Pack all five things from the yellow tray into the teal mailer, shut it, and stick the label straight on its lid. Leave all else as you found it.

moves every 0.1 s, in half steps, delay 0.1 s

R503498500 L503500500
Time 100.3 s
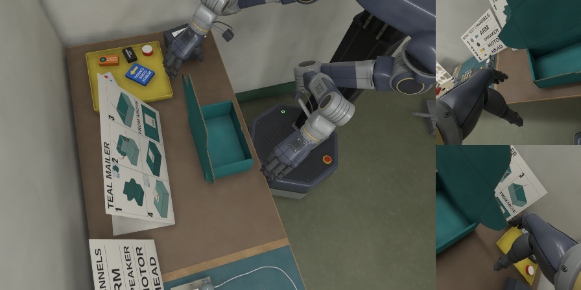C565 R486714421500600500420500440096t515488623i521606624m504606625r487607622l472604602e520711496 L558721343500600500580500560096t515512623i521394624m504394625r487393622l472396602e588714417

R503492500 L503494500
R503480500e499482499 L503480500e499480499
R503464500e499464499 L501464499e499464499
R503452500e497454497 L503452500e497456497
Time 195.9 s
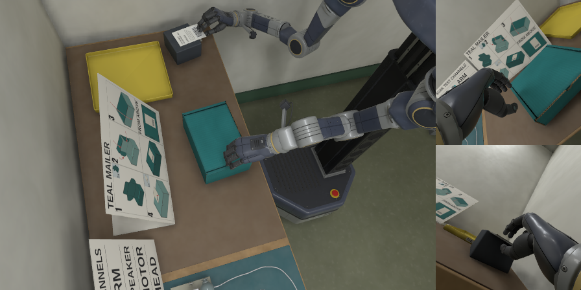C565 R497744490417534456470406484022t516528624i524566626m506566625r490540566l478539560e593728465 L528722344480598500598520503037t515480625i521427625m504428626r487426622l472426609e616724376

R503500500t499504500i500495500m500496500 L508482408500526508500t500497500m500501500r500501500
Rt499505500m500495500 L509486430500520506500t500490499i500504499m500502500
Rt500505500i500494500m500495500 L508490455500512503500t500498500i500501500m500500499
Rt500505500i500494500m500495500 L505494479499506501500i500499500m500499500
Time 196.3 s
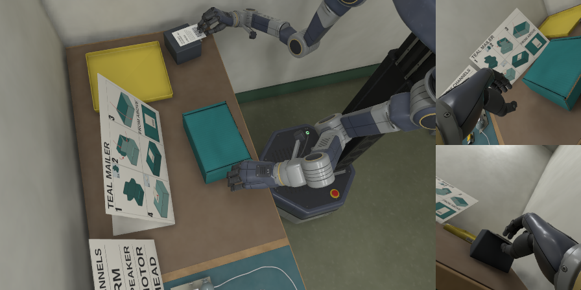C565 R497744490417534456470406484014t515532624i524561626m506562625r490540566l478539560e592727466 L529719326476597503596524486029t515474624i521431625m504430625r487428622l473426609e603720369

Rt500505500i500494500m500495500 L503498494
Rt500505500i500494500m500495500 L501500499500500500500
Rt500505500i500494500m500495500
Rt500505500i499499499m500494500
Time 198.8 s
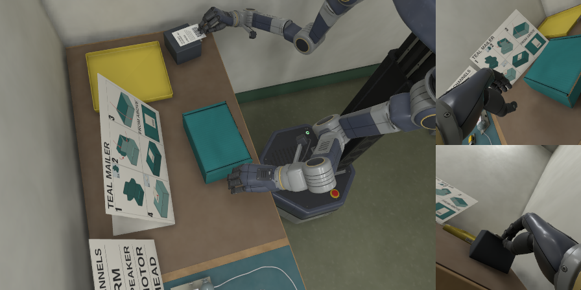C565 R497743490417534456470406484000t515541624i524553626m507553625r490542556l478541551e599727471 L530719325476597503596524485033t515477624i521429625m504429625r487428622l473426609e601719367

Re513498518
R501500499e515496519
R501494499
R503484500
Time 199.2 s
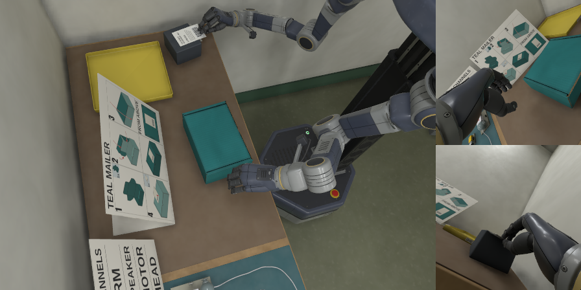C565 R497743490417534456470406484000t515541624i524553626m507553625r490542556l478541551e602727475 L530719325476597503596524485033t515477624i521429625m504429625r487428622l473426609e601719367

R503466500
R503446500503500497500
R504422502503502494500
R504406499505502493500t501512496i498493497m499495498r500501499l500501500
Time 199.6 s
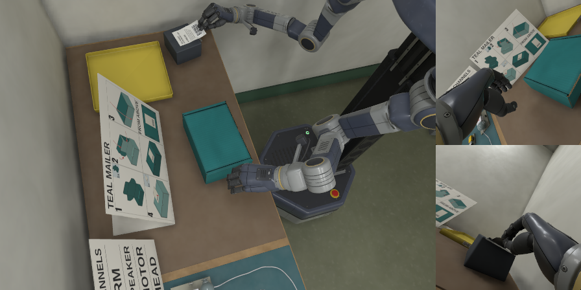C565 R497737490418535456469406483000t515542623i523552626m507553624r490542556l478541551e604727474 L529719325476597503596524485033t515477624i521429625m504429625r487428622l473426609e601719367

R504408483506504489500t501508497i499494497m499497499
R504418466506504483500
R508434441509506478500i499494498
R511452420512510475500m500496498
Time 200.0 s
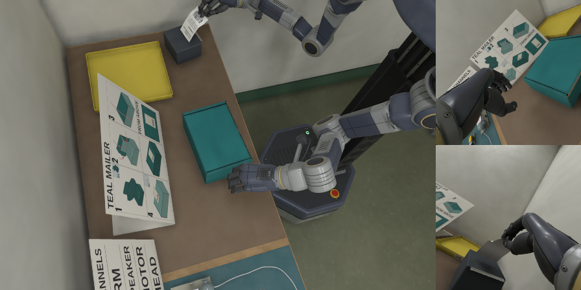C565 R498718486420545460459411480000t514542623i524552625m506553625r490543556l478542551e607729469 L530719325476597503596524485033t515477624i521429625m504429625r487428622l473426609e601719367

R511464403511510474500i498495498
R512470397511508474500t502509497i498494498
R513478399511508479500t502511496m500495498
R513486399506506486500t502513495i498492497m499494497
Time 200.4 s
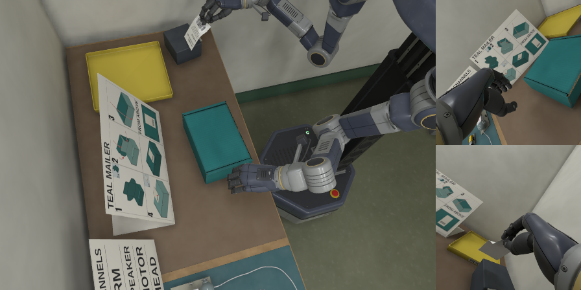C565 R500710467429564470441423476000t514542623i524552626m506553625r490543556l478542551e611730457 L530719325476597503596524485033t515477624i521429625m504429625r487428622l473426609e601719367

R512492397503502492500t502511496i498493497m499495498
R512496397t502513495m499494497e531492450
R512498397t502508497i498495498m500497499e534490448
R512498397
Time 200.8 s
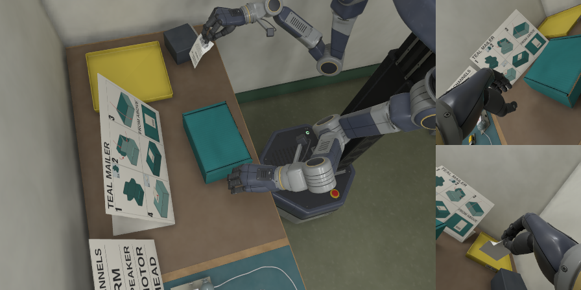C565 R503709444433570474435429475000t514542623i524551625m506553625r490543556l478542551e617729446 L530719325476597503596524485033t515477624i521429625m504429625r487428622l473426609e601719367

R510500396
R510500396t503508497e527488467
R512502397500500503500e527484456
R513502401498502504500e532478449
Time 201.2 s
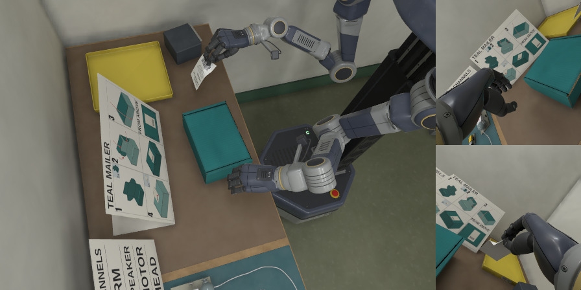C565 R505709421433570474435428475000t514542623i524551626m506553625r490543556l478542551e624726438 L530719325476597503596524485033t515477624i521429625m504429625r487428622l473426609e601719367

R518508405497500511500e544476465
R525516412493500520500
R532528419490502525500m500496498
R537532425489502532500
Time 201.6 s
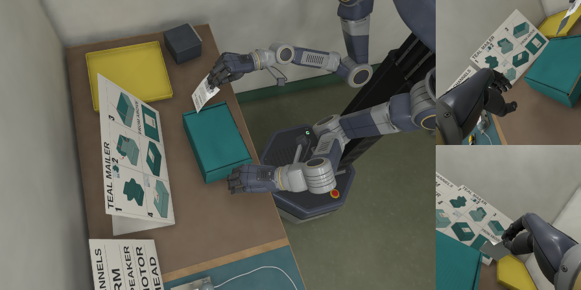C565 R508710399427563473441422478000t514542623i524551626m506553625r490543556l478542551e633721431 L530719325476597504596524485033t515477624i521429625m504429625r487428622l473426609e601719367

R534532431489502532500
R531530436487502531500t503510497i499493497
R526524449490502525500t503508497i499494497
R519516464495502518500
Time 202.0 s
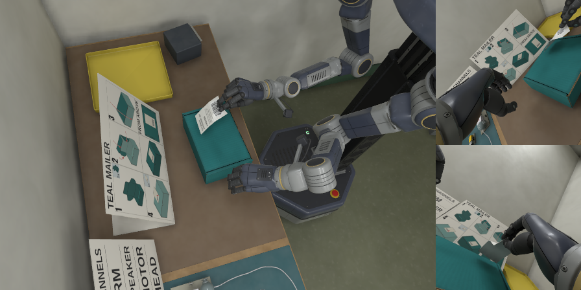C565 R516717383415542469460409486000t514542623i524551625m506553625r490543556l478542551e635724444 L530719325476597504596524485033t515477624i521429625m504429625r487428622l473426609e601719367

R511506482t503508497i498496498
hold
hold
Ri498494498
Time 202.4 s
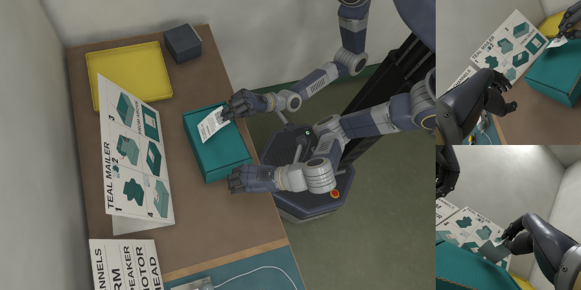C565 R518719378411534469468406489000t514542623i524551625m506553625r490543556l478542551e633725446 L530719325476597504596524485033t515477624i521429625m504429625r487428622l473426609e601719367

hold
hold
hold
R500498503
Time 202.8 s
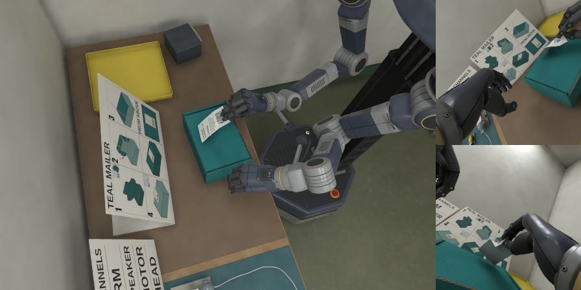C565 R518719378411535469467406488000t514542623i524551625m506552625r490543556l478542551e633725446 L530719325476597504596524485033t515477624i521429625m504429625r487428622l473426609e601719367

hold
hold
hold
R501500501501498501500 L494500514500502497500
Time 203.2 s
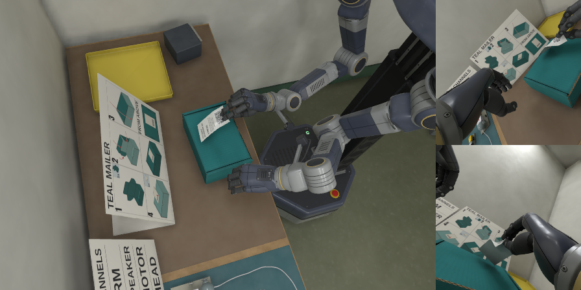C565 R518719378411535469467406488000t514542623i524551625m506552625r490543556l478542551e632725446 L530719325476597504596524485033t515477624i521429625m504429625r487428622l473426609e601719367

R501500501504494502500 L483500529497506494500
R500500503507492502500 L472500547496508490500
R498500504510490505500 L465498559496510487500e478482520
R500500503510490505500 L463500563496512487500
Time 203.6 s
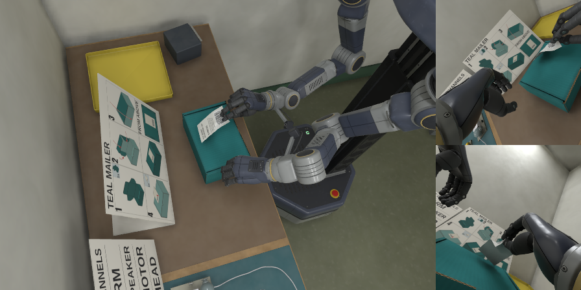C565 R517719378412535466470406483000t514542623i524551625m506552625r490543556l478542551e631726448 L525719332482598503596518480033t515477624i521429625m504429625r487428622l473426609e600718368

R499500501511490503500 L463500563496510487500
R499500501511490503500 L463500563496510487500
R501498501510490505500 L463500561496510487500
R501498501507492502500 L471500548498508489500
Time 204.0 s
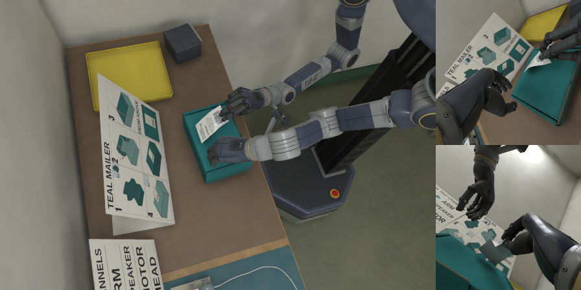C565 R517719378414535462474407473000t514542623i524551625m506552625r490543556l478542551e628727453 L517719346493600501596507471033t515477624i521429625m504429625r487428622l473426609e595714373

R499498501506494500500 L480498534499506493500
L492498518499504496500
hold
hold
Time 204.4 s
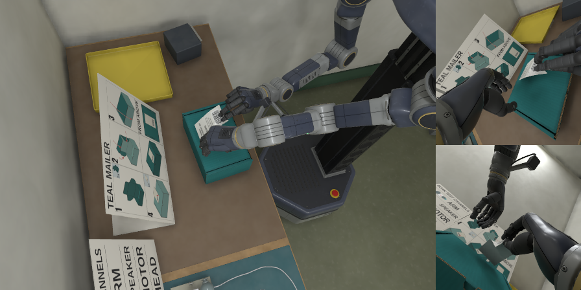C565 R516719378415536460476408469000t514542623i524551625m506552625r490543556l478542551e626728456 L513720352499600500595501468033t515477624i521429625m504429625r487428622l473426609e591710374

hold
hold
R504500502
R504502502
R503500500
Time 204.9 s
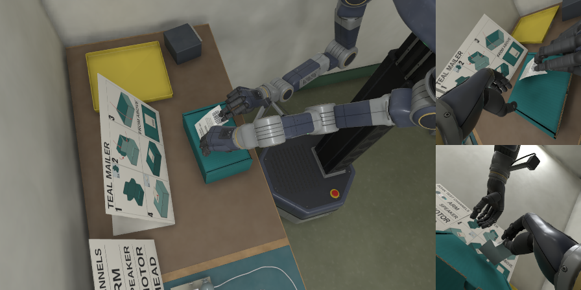C565 R517719378415536460476408469000t514542623i524551625m506552625r490543556l478542551e626728456 L513720352499600500595501468033t515477624i521429625m504429625r487428622l473426609e591710374

hold
hold
R503502500501498501500 L500502506
R504506499 L498504513
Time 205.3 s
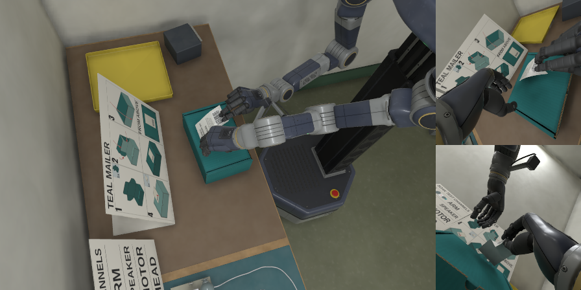C565 R517719378415536460476408469000t514542623i524551625m506552625r490543556l478542551e626728456 L513720352499600500595501468033t515477624i521429625m504429625r487428622l473426609e591710374

R506512500503496503500 L495506521
R507514502504496502500 L492508524
R507516502 L492510527e505500514
R508518503499500499500 L492510529
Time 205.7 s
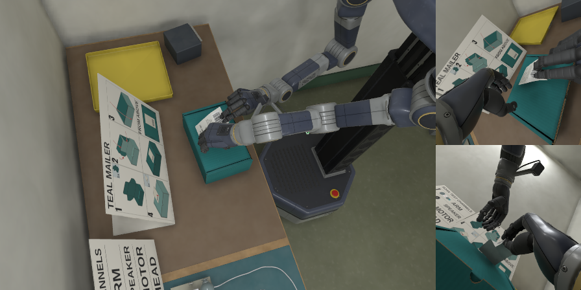C565 R518722378416535459478408466000t514542623i524551625m506552625r490543556l478542551e626728457 L511721356499600500595501468033t515477624i521429625m504429625r487428622l473426609e592711375

R511518503494504500500 L491510532
R511518503490510498500 L489512532
R511518503487514495500 L490514534
R513516502487514495500 L490514534
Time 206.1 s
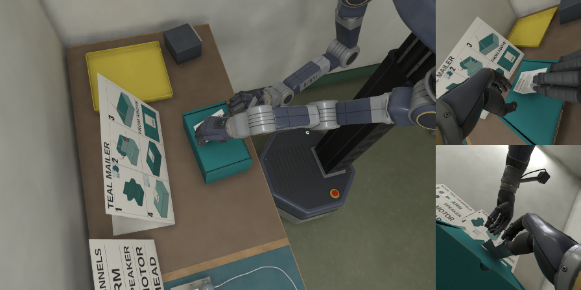C565 R519726379415535461476407471000t514542623i524551625m506552625r490543556l478542551e629727456 L509724363499600500595501468033t515477624i521429625m504429625r487428622l473426609e594711378

R511514501487512495500 L489518535
R508514500489512497500t503506499i499496499m500497499 L490520534
R507512502490510498500t501502500i500499500m500499500 L492522529
R506508503492508497500t500499500i500501500m500501500 L493522522
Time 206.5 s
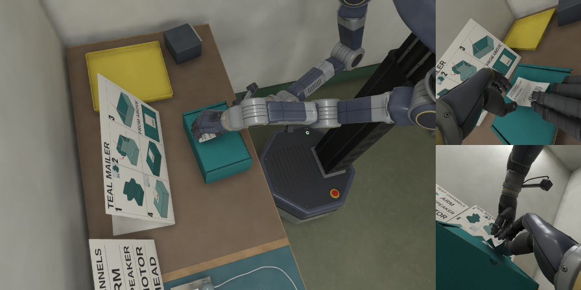C565 R521730379412534466470406483000t514542623i524552625m506552625r490543556l478542551e631726452 L506728370499600500595501468033t515477624i521429625m504429625r487428622l473426609e595712380

R504506502t500498500i500503500m500502500 L497520514
R503506500497502500500t500496500i500505501m500504500 L500518506
R503504500t500495500i500505500m500505500 L501518504
R503502500499502499500t500487500i500510499m500510500r500498504l501498503 L500518506
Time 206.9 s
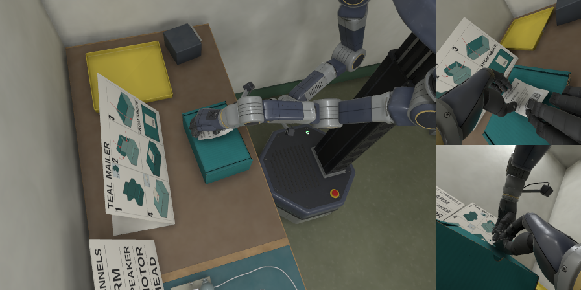C565 R522731380412534468468406488000t514540623i524555626m506554625r490543556l478542551e632726451 L505733374499600500595501468033t515477624i521429625m504429625r487428622l473426609e597713380

R503502500t501486500m500509500r500499503l500499503 L501518504
Rt501487501r500498506l500499504 L501518501
Rt501492500l500499502 L503520500
Rl500500502 L503524500
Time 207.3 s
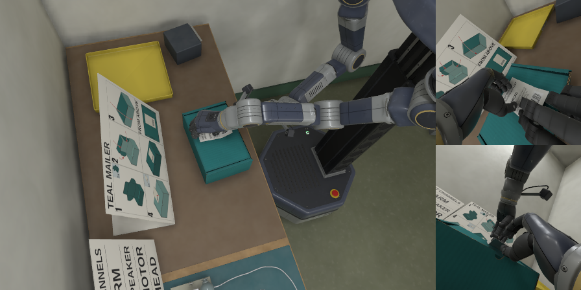C565 R522732380412535468467406489025t515525624i524564625m506564625r490541560l478541554e632726450 L504737374498600500595502468034t515478624i521429625m504429625r487428622l473426609e598714379

Rr500500502l501498503 L504528499e507504502
Rt500499500r500500502 L504530499t500499500m500498501
R503502500t499500500r500500502l501499503 L504532499
R507502502t499501500r500500502
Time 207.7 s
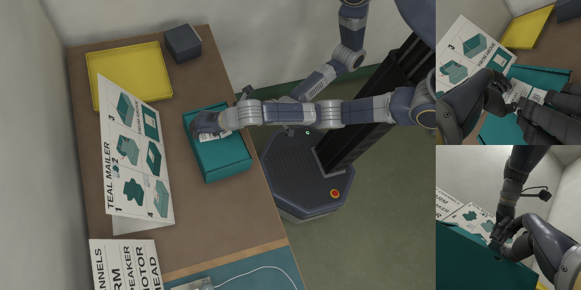C565 R522732380411534469468406489027t516523624i524565625m506565625r490540563l479539558e631726450 L504737375497600501595503468034t515479624i521430625m504430625r487428622l473426609e598713380

R511502503t499501500r500500502 Li499498501m500497501
R514500503t499502500
R518498505 Lt500496500i500499501m500499501
R521498505t498502499 Lt500493499i500501500
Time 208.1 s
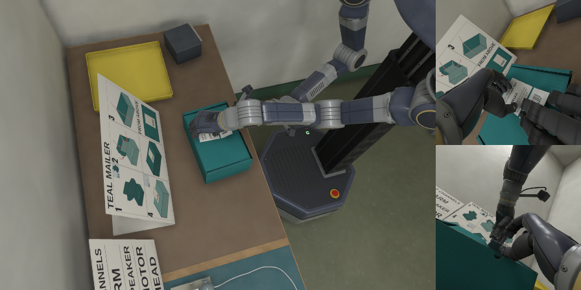C565 R523732380411534469468406489026t516524625i524565625m506565625r490540566l479539559e633726451 L504737375498600501595503468034t515480624i521430625m504430624r487428622l473426609e598713380

R524498505t497503499
R524498508500500500500
R518498508t500502500 Lt500495499
R522498509t501501500i500501500m500501500 L504530499i500501500
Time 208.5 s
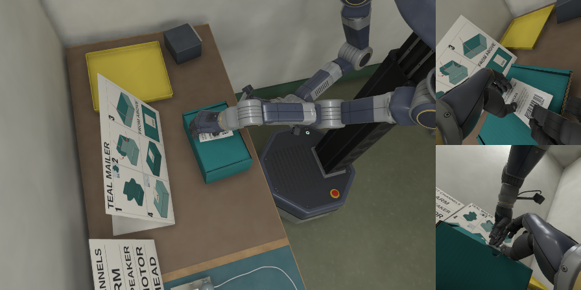C565 R527732382411534469468406489023t514527624i524565625m506565625r490540566l479539559e637724451 L504737375497600501595503468034t515479624i521430625m504429625r487428622l473426609e598713380

R533500513t501500500 L504526499t501495500m500501500
R542500516 L506520497t501493499i500502500
R539500513 L506514497t501492499
R529500511 L504510499
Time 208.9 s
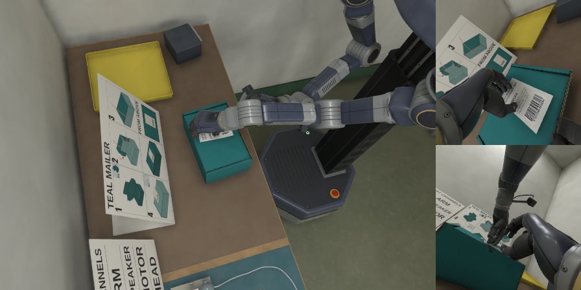C565 R535732385411534468468406489023t515527624i524566625m506566625r490540566l479539559e645721454 L504737375497600501595503468033t515478624i521430625m504430625r487428622l473426609e598714380

R517500506 Lt500504501i500498501m500498501
hold
Lt499505501i500497501m500497501
hold
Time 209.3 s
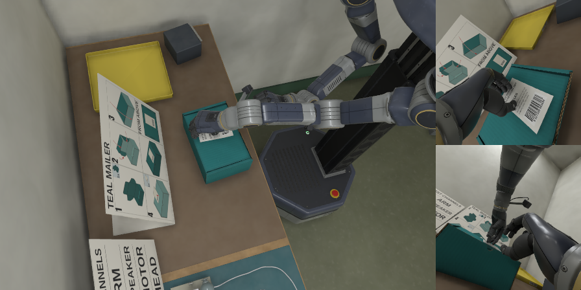C565 R539731386411534468468406489023t515527624i524566625m506566625r490540566l479539559e648719455 L504737375497600501595503468031t515476624i521430625m504430625r487428622l473426609e598714380

Li500497500
L504510499m500497501
hold
R499500499 Li500497501
hold
Lm501497502
